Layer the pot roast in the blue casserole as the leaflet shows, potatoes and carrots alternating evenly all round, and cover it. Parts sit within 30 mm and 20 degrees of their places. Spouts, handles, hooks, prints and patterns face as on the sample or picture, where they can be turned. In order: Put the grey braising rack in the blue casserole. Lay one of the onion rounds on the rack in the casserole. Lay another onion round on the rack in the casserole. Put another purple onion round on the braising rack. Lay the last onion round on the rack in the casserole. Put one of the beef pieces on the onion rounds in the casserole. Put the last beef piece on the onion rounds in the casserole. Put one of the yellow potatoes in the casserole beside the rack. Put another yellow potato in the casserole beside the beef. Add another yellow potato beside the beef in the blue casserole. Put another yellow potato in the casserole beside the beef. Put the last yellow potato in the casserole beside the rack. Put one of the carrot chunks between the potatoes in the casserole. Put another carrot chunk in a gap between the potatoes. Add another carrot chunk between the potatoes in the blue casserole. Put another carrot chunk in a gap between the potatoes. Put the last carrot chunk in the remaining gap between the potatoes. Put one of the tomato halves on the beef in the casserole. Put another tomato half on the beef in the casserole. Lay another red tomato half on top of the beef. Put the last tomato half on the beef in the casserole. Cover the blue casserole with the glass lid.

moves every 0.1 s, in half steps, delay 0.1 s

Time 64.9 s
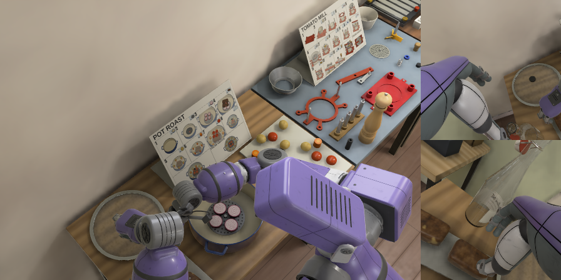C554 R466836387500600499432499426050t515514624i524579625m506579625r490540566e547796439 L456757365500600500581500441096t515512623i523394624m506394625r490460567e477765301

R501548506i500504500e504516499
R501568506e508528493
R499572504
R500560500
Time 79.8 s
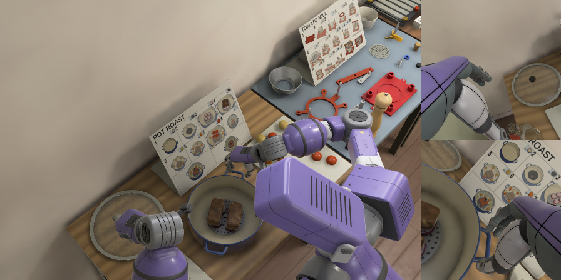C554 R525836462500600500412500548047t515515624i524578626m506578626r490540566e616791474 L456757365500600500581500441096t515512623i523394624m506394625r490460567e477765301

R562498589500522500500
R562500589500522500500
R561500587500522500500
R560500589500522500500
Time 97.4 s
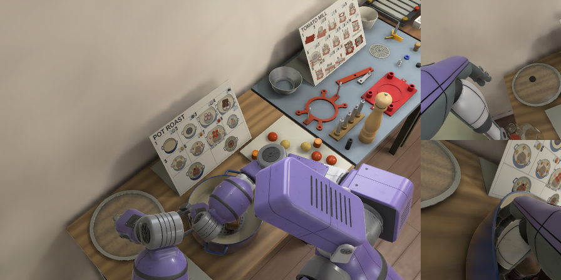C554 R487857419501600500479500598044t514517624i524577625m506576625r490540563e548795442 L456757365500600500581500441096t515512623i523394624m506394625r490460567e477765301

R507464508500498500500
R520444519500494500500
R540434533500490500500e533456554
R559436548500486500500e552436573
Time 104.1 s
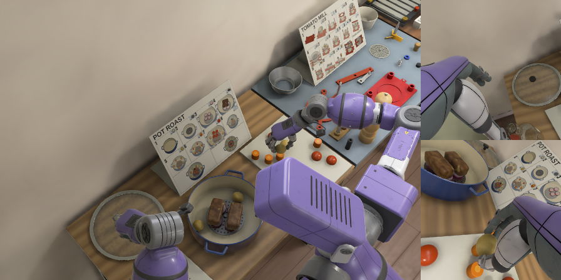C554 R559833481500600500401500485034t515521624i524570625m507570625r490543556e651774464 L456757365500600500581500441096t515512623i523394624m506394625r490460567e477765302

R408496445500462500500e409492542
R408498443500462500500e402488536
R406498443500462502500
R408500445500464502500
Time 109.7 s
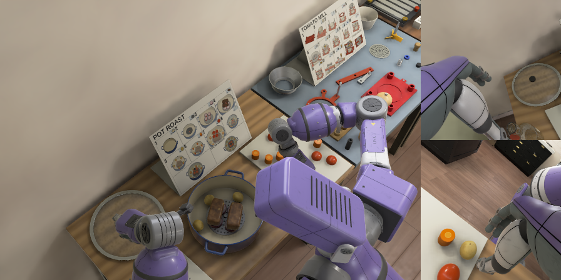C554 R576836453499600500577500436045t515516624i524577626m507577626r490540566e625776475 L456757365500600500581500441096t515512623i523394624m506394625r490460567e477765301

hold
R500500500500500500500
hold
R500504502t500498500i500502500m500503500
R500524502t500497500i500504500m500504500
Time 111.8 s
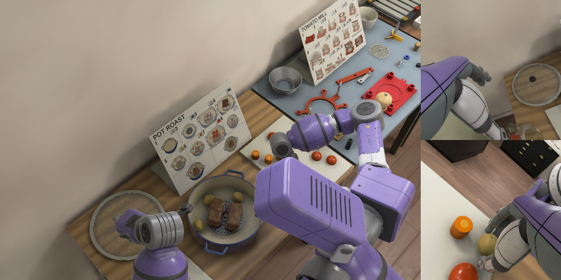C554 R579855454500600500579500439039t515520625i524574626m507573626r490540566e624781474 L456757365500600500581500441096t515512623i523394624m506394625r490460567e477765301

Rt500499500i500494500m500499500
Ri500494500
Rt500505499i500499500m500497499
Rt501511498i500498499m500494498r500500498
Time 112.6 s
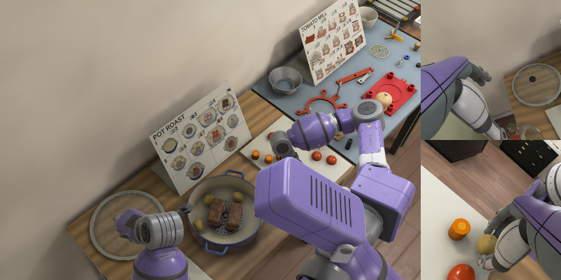C554 R579851454500600500579500438035t516521624i524570625m507571626r490540563e624780474 L456757365500600500581500441096t515512623i523394624m506394625r490460567e477765301

R490454492500506500500i500497500m499496499r500500497
R493472494t500508499m499495499r500501498
Rt500509498i500496499m500495498r500501498
Rt500510498r500501498
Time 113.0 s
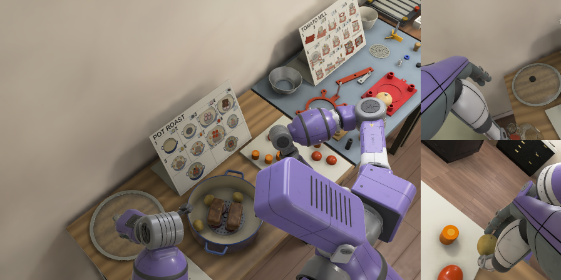C554 R578844453499600500577500436034t515521624i524570626m506571626r490540560e625778474 L456757365500600500581500441096t515512623i523394624m506394625r490460567e477765301

R500500500r500501498
R498496498500502500500r500501498
R488480491500510498500t500509499m500494499
R475462484500518498500
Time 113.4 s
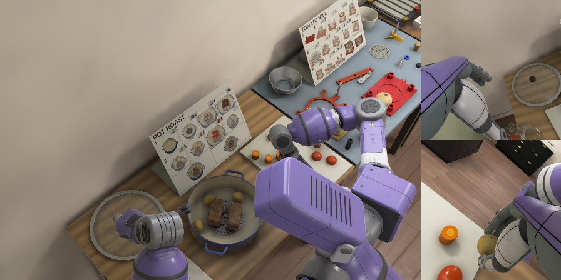C554 R577843452500600500576500435034t515521624i524570625m506571625r490542557e625778474 L456757365500600500581500441096t515512623i523394624m506394625r490460567e477765301

R462458475500526500500r500501499
R456464468500532500500
R454472467500536500500
R456482468500536500500e479490504
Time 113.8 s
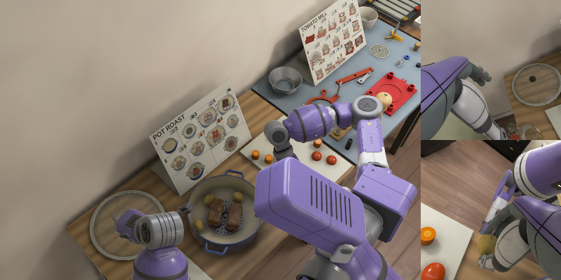C554 R570835448500600501564500423034t515521625i524570625m507571626r490543556e621776475 L456757365500600500581500441096t515512623i523394624m506394625r490460567e477765301

R458488468498536500500
R456492468498538502500
R459496471500536502500
R459498471500536500500
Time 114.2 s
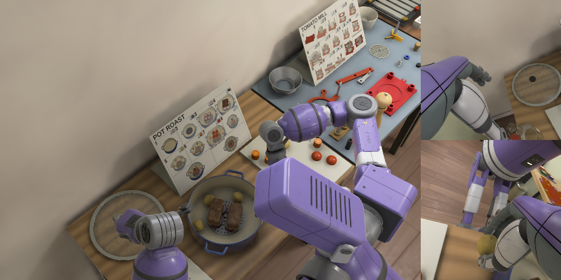C554 R559832440501600500537500407034t515521625i524570625m507571626r490543556e617775476 L456757365500600500581500441096t515512623i523394624m506394625r490460567e477765302

R459500471500536500500
R459500473500536502500
R459500471500536502500
R458500468500536502500e485494501
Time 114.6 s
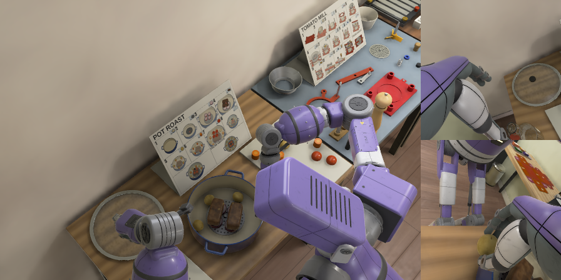C554 R551832434501600500511500401034t515521625i524570625m507571626r490543556e614776476 L456757365500600500581500441096t515512623i523394624m506394625r490460567e477765302

R458500468500536500500
R455502470500536500500
R457516470500532502500
R461534471500528502500
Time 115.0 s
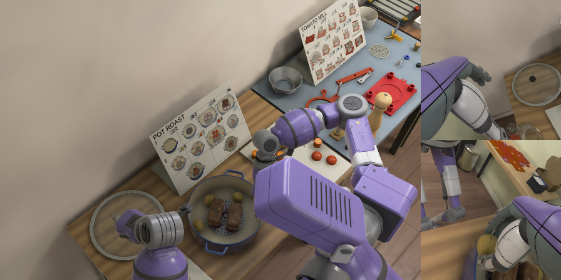C554 R541833427501600500484500401034t515521625i524570625m507571626r490543556e610775476 L456757365500600500581500441096t515512623i523394624m506394625r490460567e477765302

R467562474500524502500
R471584481500518502500e472530496
R482586488500510500500
R493574494
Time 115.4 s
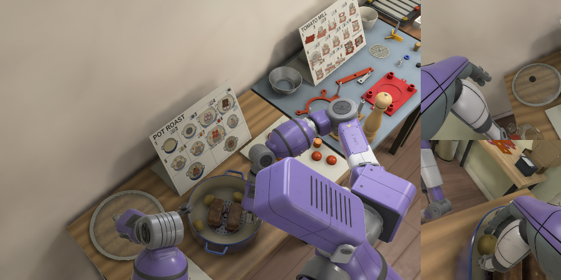C554 R534847422501600500469500405034t515521625i524570625m507571626r490543556e604780476 L456757365500600500581500441096t515512623i523394624m506394625r490460567e477765302

R498554498
R500536500
R500516500
hold
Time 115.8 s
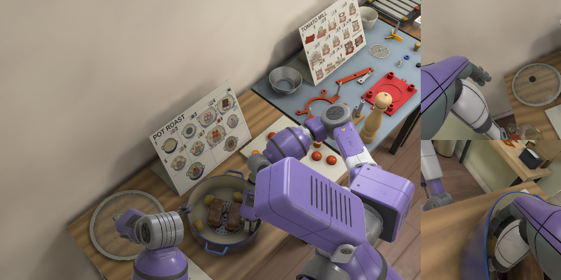C554 R534857421501600500469500405034t515521625i524570625m507571626r490543556e601786475 L456757365500600500581500441096t515512623i523394624m506394625r490460567e477765301

R502502500500502500500
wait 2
Rt501507499i499497500m500496499
Rt500502500i500499500m500499500
Rt500499500i500501500m500501500
R500502502t500499500i500501500m500501500
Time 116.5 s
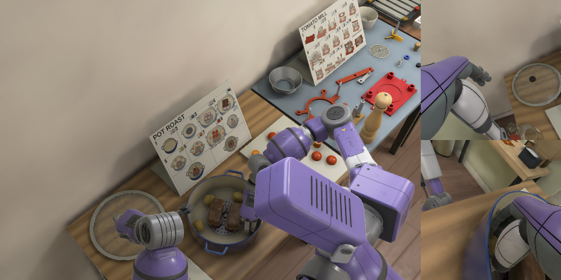C554 R534857421501600500468500405035t515520625i524570625m507571626r490543556e601786475 L456757365500600500581500441096t515512623i523394624m506394625r490460567e477765301

Rt500498500i500502500m500502500
Rt500498500i500503500m500502500
R500500500t500496500i500505500m500504500
Rt500497500m500504500r500499502
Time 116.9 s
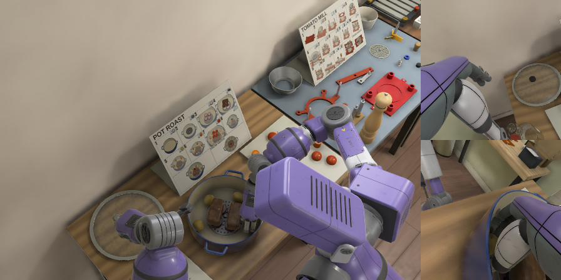C554 R534857422501600500468500405040t515518625i524573625m507574626r490543556e601786475 L456757365500600500581500441096t515512623i523394624m506394625r490460567e477765301

Rt500499500r500499505
Rr500499505
R500496500r500499506
R500482500t500501500r500499505
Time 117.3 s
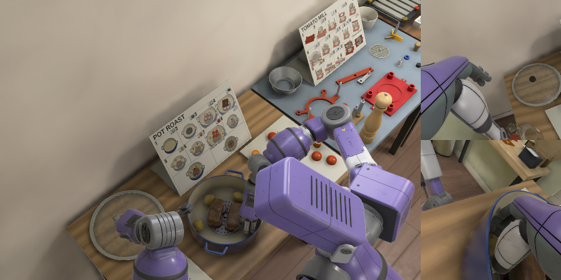C554 R534857422501600500468500405045t515516625i524576625m507577626r490542561e601786475 L456757365500600500581500441096t515512623i523394624m506394625r490460567e477765301

R500464502r500499504
R503438507500502500500e513468505
R507420516500504500500e525456507
R518424541500510500500
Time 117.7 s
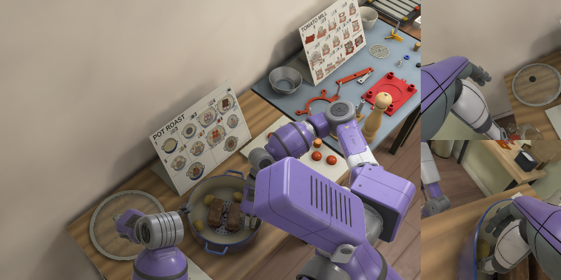C554 R534847423500600500467500406044t515517625i524576625m507577626r490541565e603782476 L456757365500600500581500441096t515512623i523394624m506394625r490460567e477765301

R529438566500516500500
R539462586500524500500
R544482600500528500500
R546496600500530500500
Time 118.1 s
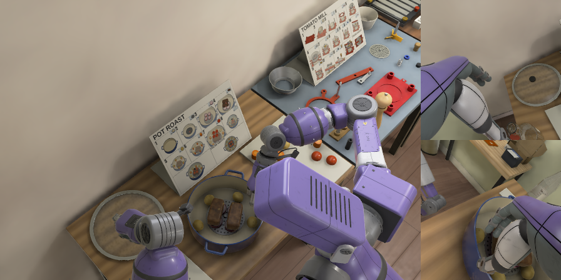C554 R541836438500600500454500411044t515517625i524576625m507577626r490541565e617776476 L456757365500600500581500441096t515512623i523394624m506394625r490460567e477765302

R545498602500534498500
R545500602500534498500
R547500604500534500500
R547502602502534500500
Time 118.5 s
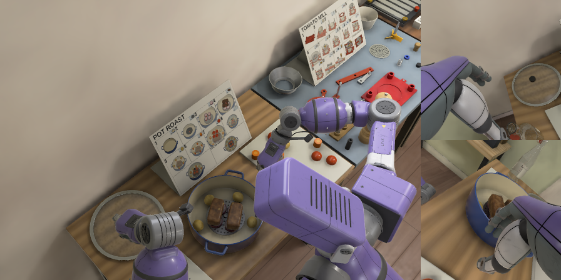C554 R551835460500600500434500425044t515517625i524576625m507577626r490541566e634776472 L456757365500600500581500441096t515512623i523394624m506394625r490460567e477765302

R547502602502536498500
R545500604500536498500
R545502604500534500500
R545504602502530500500
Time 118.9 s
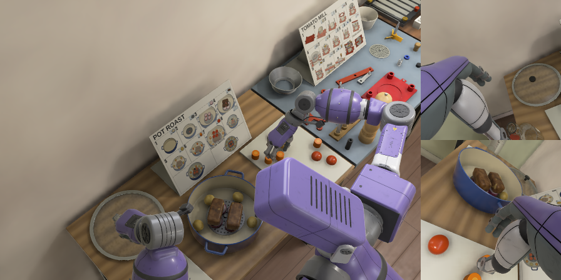C554 R561835482500600499416500445044t515517625i524576625m507577626r490541566e644775468 L456757365500600500581500441096t515512623i523394624m506394625r490460567e477765302

R543504595502526498500
R536508579500520498500
R526510559500514500500
R512506529502508500500
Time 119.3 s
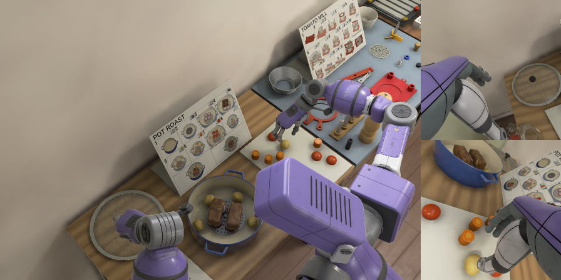C554 R569837501500600499408500461044t515517625i524576625m507577626r490541566e645776467 L456757365500600500581500441096t515512623i523394624m506394625r490460567e477765302

R504502509
hold
hold
R498524500500498500500t500498500i500502500m500502500
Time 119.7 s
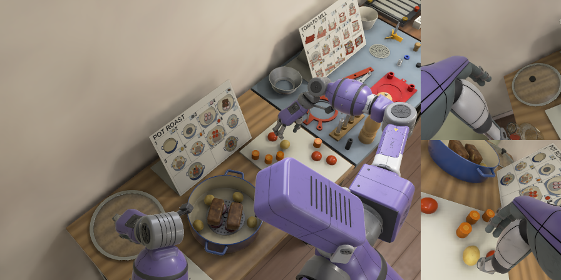C554 R570837503500600500407500463044t515517625i524576625m507577626r490541566e645776467 L456757365500600500581500441096t515512623i523394624m506394625r490460567e477765302

R496550499t500496500i500504500m500504500
R496568499
R498570500
R500556498
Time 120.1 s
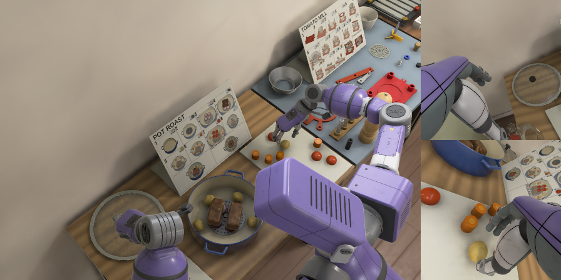C554 R570848503500600500407500462051t515514625i524580625m507581626r490541566e643777468 L456757365500600500581500441096t515512623i523394624m506394625r490460567e477765302

R500538500
R500518500
hold
hold
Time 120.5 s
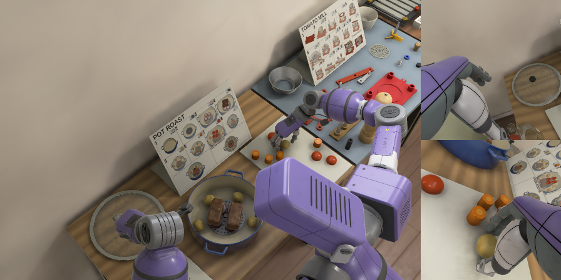C554 R570855503500600500407500462052t515513625i524580625m507581626r490541566e641780469 L456757365500600500581500441096t515512623i523394624m506394625r490460567e477765302

Rt500504500i500497500m500496500
R500500500t500506500i500495500m500494500
Ri500495500m500494499
Rt500505500i500495500m500494500
Rt500505500i500495500m500494500
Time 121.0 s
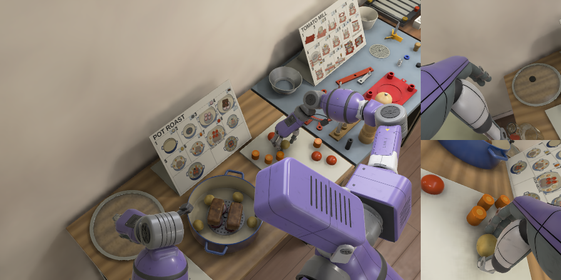C554 R570855503500600500407500462041t515519625i524575625m507575625r490541566e641780469 L456757365500600500581500441096t515512623i523394624m506394625r490460567e477765302

Ri500495500m500495500
Rt500500499i500498500m500494500
Rt501504499m500498499
Rt501510498i499497499m500497498r500500498
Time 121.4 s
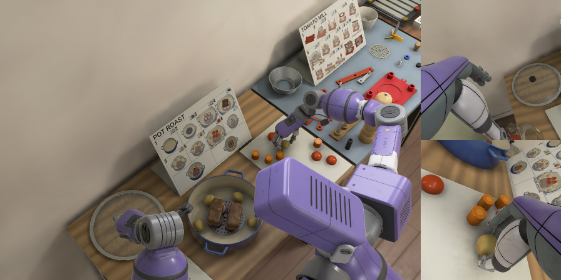C554 R570855503500600500407500462036t515519625i524571626m507570626r490541566e641780469 L456757365500600500581500441096t515512623i523394624m506394625r490460567e477765302

Rr500500497
R500496500t500507499m500498499
R497476495t500506499r500500497
R494452490498500502500r500500497
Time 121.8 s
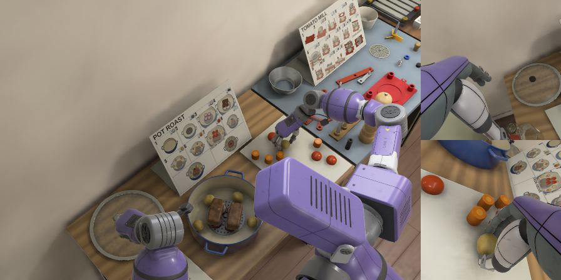C554 R570854503500600500407501462035t515521624i524572625m507571625r490541563e641780469 L456757365500600500581500441096t515512623i523394624m506394625r490460567e477765302

R491446484
R490454479500502500500m500497499r500501498
R491474486r500501498
R497490495t500507499
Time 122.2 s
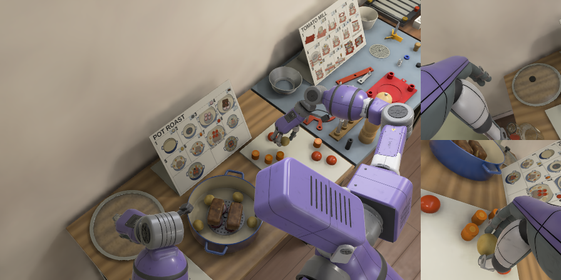C554 R568844499500600500407500463035t515521624i524572625m507571625r490541559e644777468 L456757365500600500581500441096t515512623i523394624m506394625r490460567e477765302

Rr500501498
Ri500496499
R497498497
R488484481500502500500
R476470462500504500500t501508499
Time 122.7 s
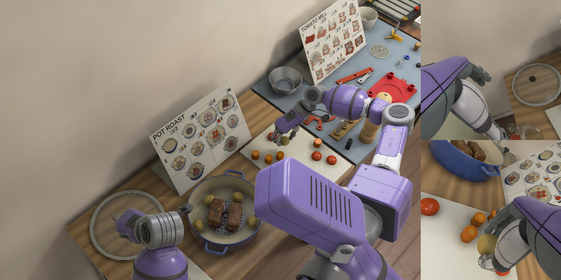C554 R568843499500600500407500463034t515521624i524571625m507571625r490542557e644777468 L456757365500600500581500441096t515512623i523394624m506394625r490460567e477765302

R462462439500508500500
R454462420500510500500r500500499
R448466409500512500500m499496499
R448476409500512500500
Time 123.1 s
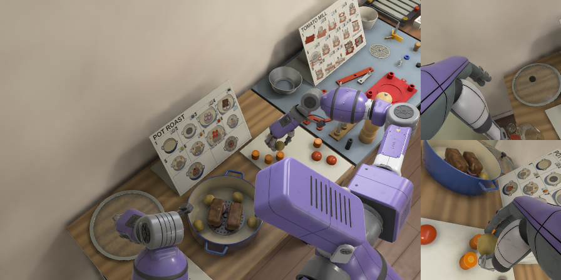C554 R561837489500600500406500467034t515522624i524572625m507571625r490542557e647775466 L456757365500600500581500441096t515512623i523394624m506394625r490460567e477765302

R445484406498512502500
R443490404498514502500
R443494404498514500500
R447496407500514500500e452504522
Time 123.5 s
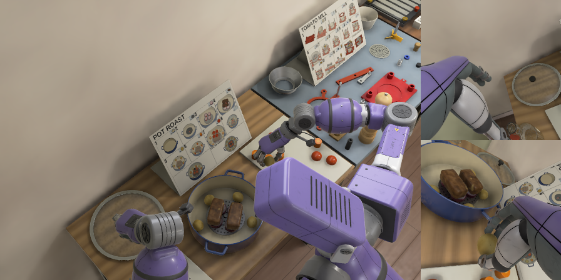C554 R548832466500600500403500477034t515522624i524572625m506570625r490542556e644776468 L456757365500600500581500441096t515512623i523394624m506394625r490460567e477765302

R445498406500514500500e437502525
R445500406500514502500
R445506404498514502500
R445508406498514500500
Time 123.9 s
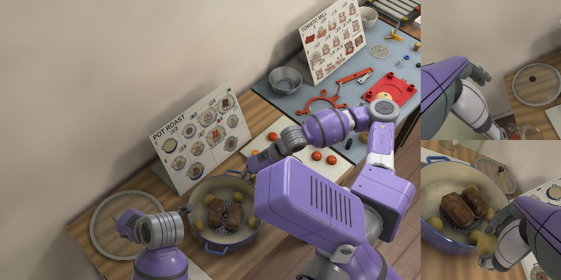C554 R538832449500600501401500485034t515522624i524572625m506570625r490542556e631777473 L456757365500600500581500441096t515512623i523394624m506394625r490460567e477765302

R444512408500514500500
R445518406500514502500e375526501
R448524409500514502500e379532492
R448534409500512500500e376544479
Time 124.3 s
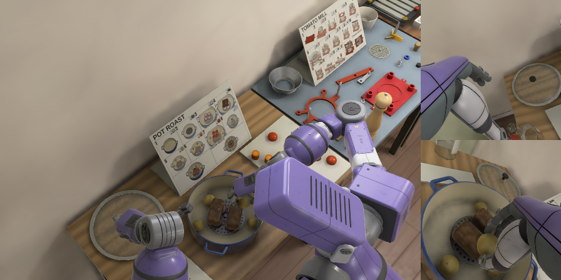C554 R525835426500600500400500496034t515522624i524572625m506570625r490542556e607783476 L456757365500600500581500441096t515512623i523394624m506394625r490460567e477765302

R451550416498510500500e388554468
R458562429498508500500e412556460
R472566451e446554466
R484566468500502502500e473546474
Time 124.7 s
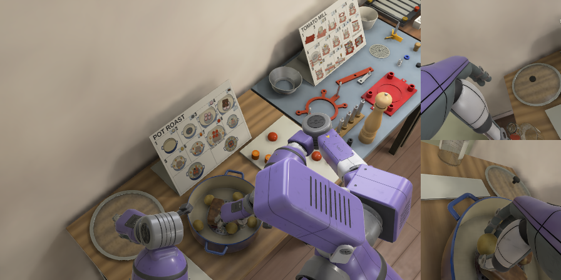C554 R514845408501600500400501504034t515522624i524572625m506570625r490542556e583794469 L456757365500600500581500441096t515512623i523394624m506394625r490460567e477765302

R493552486
R497534495t500508498i499495499m501497499r499501499
R500518500500500500500
hold
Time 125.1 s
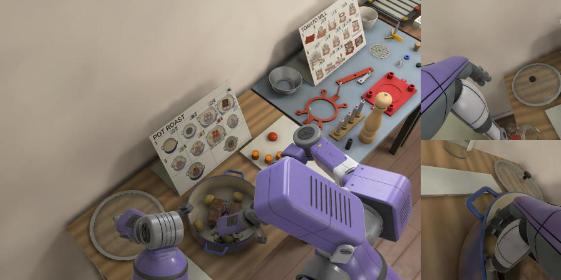C554 R512856404500600499400500505034t515522624i524571625m506570625r490543556e580801465 L456757365500600500581500441096t515512623i523394624m506394625r490460567e477765302

hold
hold
Rt500506500i499497500m500497500
Rt500502500i500499500m500499500
Rt500499500i500501500m500501500
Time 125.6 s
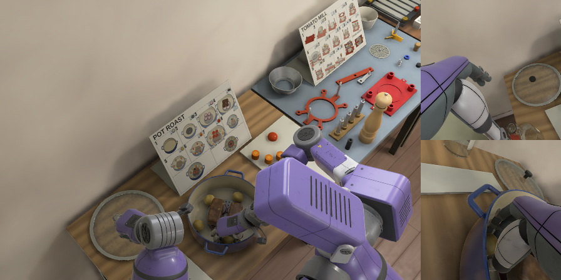C554 R512857404500600500400500505035t514521624i524572625m507571625r489543555e580802465 L456757365500600500581500441096t515512623i523394624m506394625r490460567e477765302

Ri500501500
Rt500498500i500502500m500502500
Rt500498500i500503500m500503500
Rt500497500
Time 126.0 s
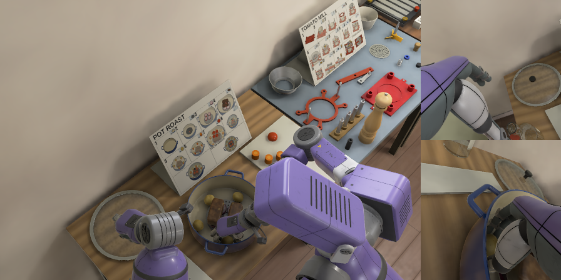C554 R512857404500600500400500505038t514520624i524573625m507572625r489543555e580802465 L456757365500600500581500441096t515512623i523394624m506394625r490460567e477765302

Rt501498500m500503500r500498504
Rr501497506
Ri500501500r501498507
R500498500r500499506
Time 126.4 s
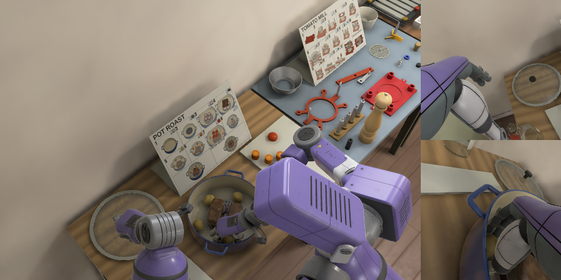C554 R512857404500600500400500505043t515517624i524576625m507576625r490541560e580802465 L456757365500600500581500441096t515512623i523394624m506394625r490460567e477765302

R500484502r500500504
R501466506500502500500i499500500r500500503
R507444524500504500500
R515432544500506500500
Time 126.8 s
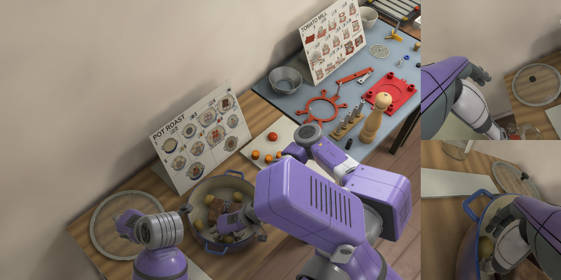C554 R512852405500600499400500506044t515517624i524576625m507576625r490540565e580800466 L456757365500600500581500441096t515512623i523394624m506394625r490460567e477765302

R524436569500510500500e556446535
R531450583500514500500e574448535
R539460592500516498500
R545470596500518498500
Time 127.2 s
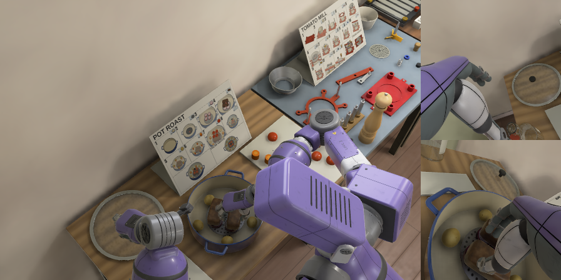C554 R517840418499600499401499513044t515517624i523576625m507576625r490540566e591790473 L456757365500600500581500441096t515512623i523394624m506394625r490460567e477765302

R547478596500520500500
R549486593500522500500
R555490594500524500500
R560494593500524498500
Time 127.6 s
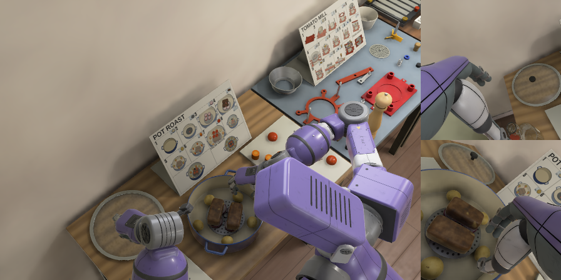C554 R527835438500600500404500527044t515517624i523576625m507576625r490540566e613784476 L456757365500600500581500441096t515512623i523394624m506394625r490460567e477765302

R562498591500524498500
R565500588500526500500
R568500584502526500500
R572500583502526500500
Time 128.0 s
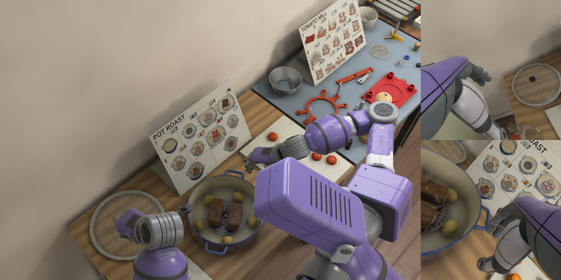C554 R542834460500600499412500547044t515517624i523576625m507576625r490540566e634780472 L456757365500600500581500441096t515512623i523394624m506394625r490460567e477765302

R575500578500524500500
R580500577500526498500
R578500572500524498500
R583502571500524500500e563482456
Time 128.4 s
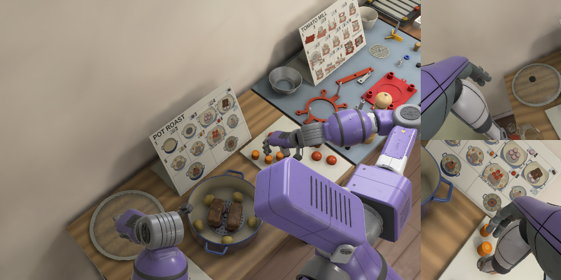C554 R558834477500600500422500562044t515517624i523576625m507576625r490540566e651774464 L456757365500600500581500441096t515512623i523394624m506394625r490460567e477765302

R588502568500524500500e557484453
R588500564500524500500e551486454
R591502561500522500500e547484453
R592504559500520500500e543486454
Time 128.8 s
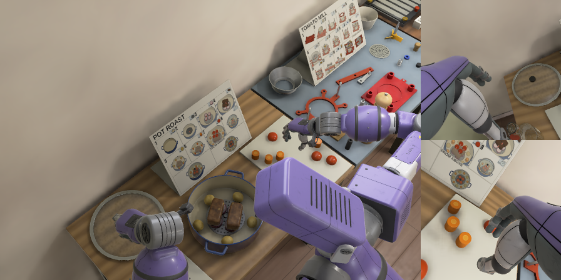C554 R577835491500600499434500575044t515517624i523576625m507576625r490540566e663770454 L456757365500600500581500441096t515512623i523394624m506394625r490460567e477765302

R593504553500518498500
R592504549500516498500
R574506537500512500500
R555508528500510500500
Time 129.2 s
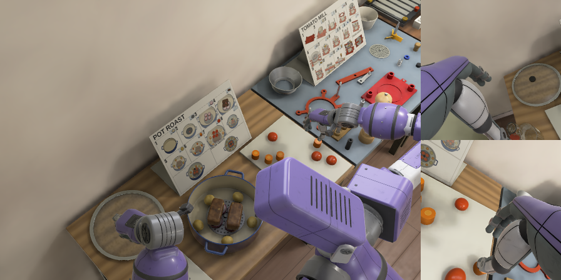C554 R594835501500600499443500582044t515517624i523576625m507576625r490540566e671767445 L456757365500600500581500441096t515512623i523394624m506394625r490460567e477765302

R530506515
hold
R500500500
hold
R500504500t500502500i500498500m500498500
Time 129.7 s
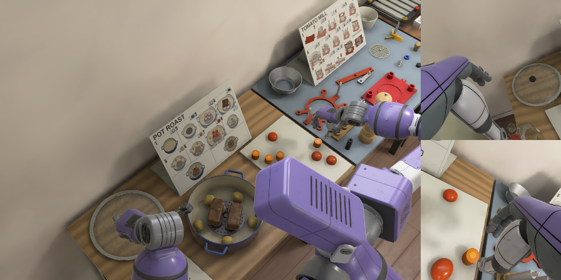C554 R602836505500600499446500584044t515517624i523576625m507576625r490540566e673765442 L456757365500600500581500441096t515512623i523394624m506394625r490460567e477765302

R500524500t500504500
R498548500502500498500t500502500e496514509
R498562500t500504500i500499500m500498500
R500566502t500499500m499500500
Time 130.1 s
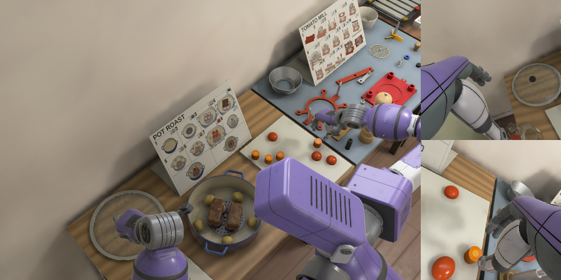C554 R602842505500600500446500584039t515520624i523574625m507574625r490540566e672767444 L456757365500600500581500441096t515512623i523394624m506394625r490460567e477765302

R500554500t500499500
R500536500m500501500
R500518500
hold
